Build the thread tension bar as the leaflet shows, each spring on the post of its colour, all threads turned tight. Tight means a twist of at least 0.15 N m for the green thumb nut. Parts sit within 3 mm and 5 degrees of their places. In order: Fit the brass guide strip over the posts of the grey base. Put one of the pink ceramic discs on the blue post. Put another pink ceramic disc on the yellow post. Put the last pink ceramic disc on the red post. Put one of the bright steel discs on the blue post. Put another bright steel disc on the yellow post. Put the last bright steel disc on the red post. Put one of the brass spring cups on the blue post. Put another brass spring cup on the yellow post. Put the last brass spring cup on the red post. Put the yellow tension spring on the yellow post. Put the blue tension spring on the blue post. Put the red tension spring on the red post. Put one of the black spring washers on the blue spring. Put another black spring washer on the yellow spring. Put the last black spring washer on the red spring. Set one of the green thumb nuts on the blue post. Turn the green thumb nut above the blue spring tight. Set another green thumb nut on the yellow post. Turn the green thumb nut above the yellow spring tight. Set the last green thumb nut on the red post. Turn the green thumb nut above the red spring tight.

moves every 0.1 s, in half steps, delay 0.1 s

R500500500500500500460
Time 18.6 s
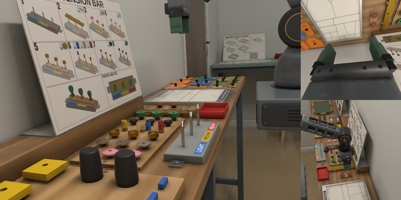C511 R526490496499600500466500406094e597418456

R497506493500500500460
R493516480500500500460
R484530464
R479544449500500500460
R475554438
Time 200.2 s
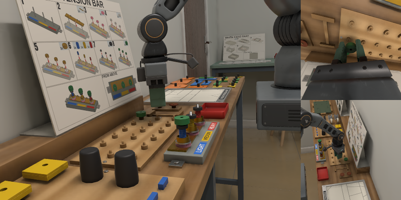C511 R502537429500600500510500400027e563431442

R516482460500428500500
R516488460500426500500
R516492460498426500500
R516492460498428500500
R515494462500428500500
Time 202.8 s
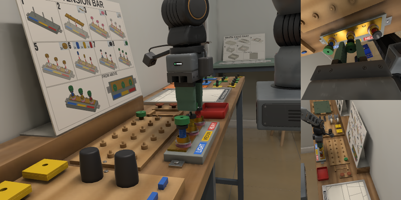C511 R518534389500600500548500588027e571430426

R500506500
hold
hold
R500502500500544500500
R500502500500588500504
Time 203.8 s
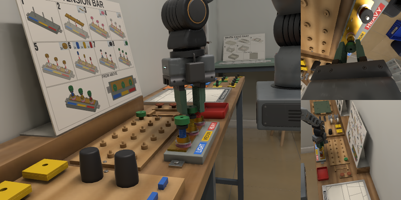C511 R518535389500600500599500514026e571430426

R502502500502606500500
R502502500500606500500
R502502500500608500500
R502502500502606500500
R502502500502604500500
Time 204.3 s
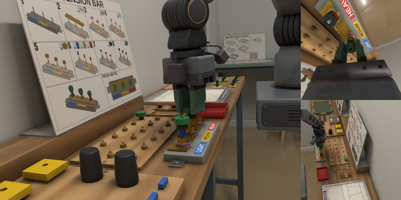C511 R519535389500600499556500417026e571430426

R502502500502604500500
R500502500502604500500
R500502500502606500500
R500502500502608500500
R500502500502606500500
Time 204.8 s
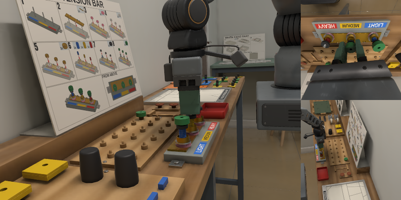C511 R519535389500600500470499405026e571430426

R500502500502606500500
R500502500502606500500
R500502500500606500500
R500502500500604500500
R500502500502604500500
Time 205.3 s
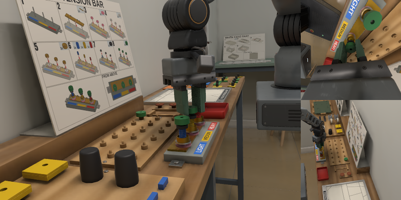C511 R518535389500600499403499476026e571430426

R500502500502604500500
R500502500500598500510
R500502500500560500500
R500502500500522498500
hold
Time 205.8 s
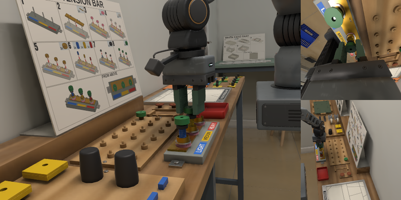C511 R518535389500600500418500557032e571430426

R500500500500492500500
R500500500500456502500
R500500500500418500500
R500498500500400500500
R500498500500398500500
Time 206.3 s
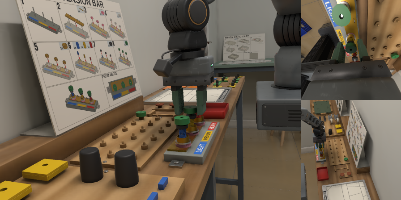C511 R518535388500600500404500529036e571431425

R500500500500396500500
R500500500498400500500
R500500500498398500500
R500500502500396500500
R500500500500398500500
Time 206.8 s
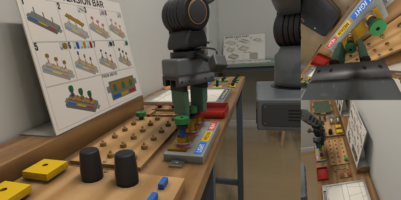C511 R518535388500600499423499437036e571430425

R500500500500398498500
R500500500500400498500
R500500500500398500500
R500498500498398500500
R502498500498398500500
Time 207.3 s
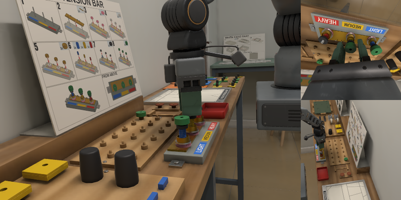C511 R518535388500600500510500400036e571431425

R500500502500400500500
R500500500500398500500
R500500500500398500500
R500500500500398500500
R500500500498398500500
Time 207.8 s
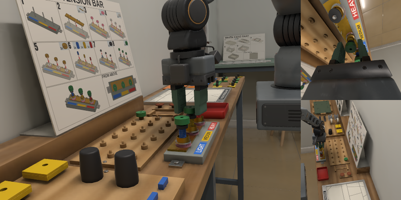C511 R518535389500600500588500453036e571430425

R500500500498400500500
R500500502500398500500
R502500500500398500500
R500500500500398500500
R500498500500398500500
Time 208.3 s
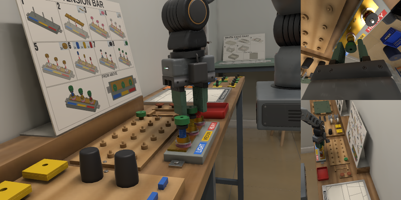C511 R519535389500600500588500547036e571430425

R500498500500398500500
R500500500500398500500
R500500502500398500500
R500500502498404498500
R500500500498442498500
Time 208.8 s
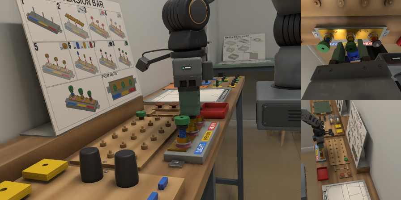C511 R519535389500600500509500600036e571430425

hold
R500500500500498502500
R500500500500500502494
hold
hold
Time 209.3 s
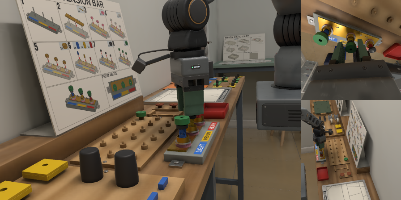C511 R518535389500600500483500599036e571430426

hold
hold
R500500500500500500494
hold
R500500500500500500494
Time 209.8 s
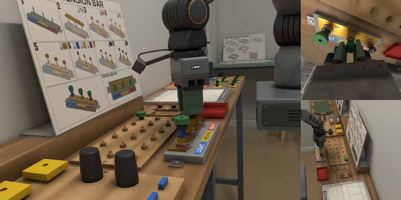C511 R519535389500600500483500599026e571430426

hold
R500500500500500500494
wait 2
R500500500500544500500
R500500500500588500500
R500500500502602500500
R500500500502600500500
R500500500500602500500
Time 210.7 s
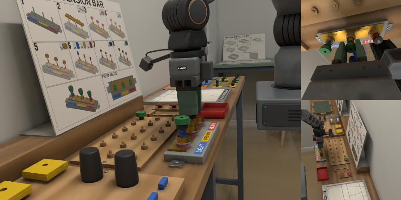C511 R519535389500600500544500590026e571430426

R500500500500602500500
R500500500502600500500
R500500500502600500500
R500500500500604500500
R500500500500604500500
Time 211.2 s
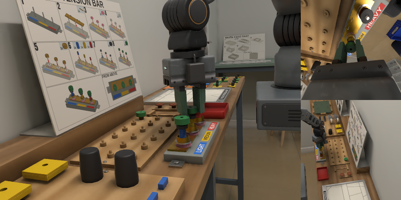C511 R518535389500600500599500514026e571430425

R500500500500602500500
R502500500500602500500
R502500500502604500500
R502500500502600498500
R502500500500600500500
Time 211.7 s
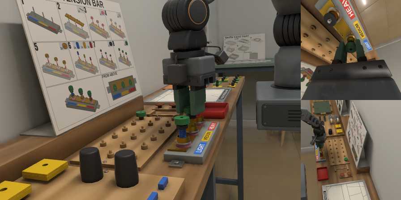C511 R518535389500600500566500425026e571430426

R500500500500602500500
R500500500502604500500
R500500500502604500500
R502500500500602500500
R502500500500600500500
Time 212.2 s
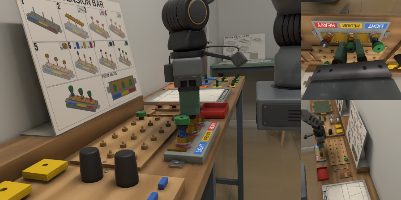C511 R518535389500600500474500403026e571430425

R502500500502602500500
R500500500502602500500
R500500500500602500500
R500500500500602500500
R500500500500602500500
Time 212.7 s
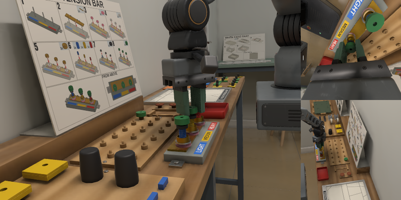C511 R518535389500600500405500468026e571430426

R500500500502602500500
R500500500502600500500
R500500500500596500510
R500500500500560500500
hold
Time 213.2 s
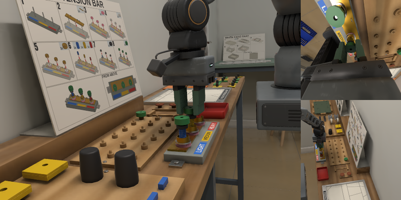C511 R518535389500600500418500557026e571430425

hold
hold
hold
R500500500500494500500
R500500500500458500500
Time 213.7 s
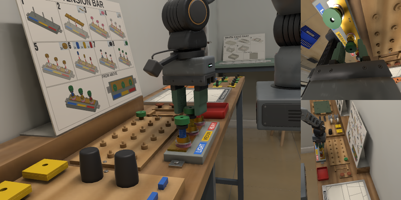C511 R518535389500600500418500557036e571430425

R500500500500418500500
R502498500500400500500
R502498500500398500500
R500500500500398500500
R500500500500400498500
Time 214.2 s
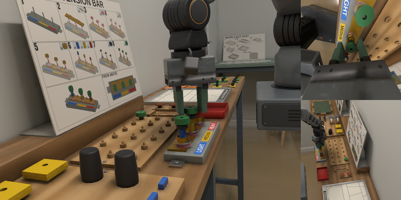C511 R519535389499600500402499480036e571430425

R500500500498398498500
R500500500498398500500
R500500502500398500500
R500500500500398500500
R500500500498398500500
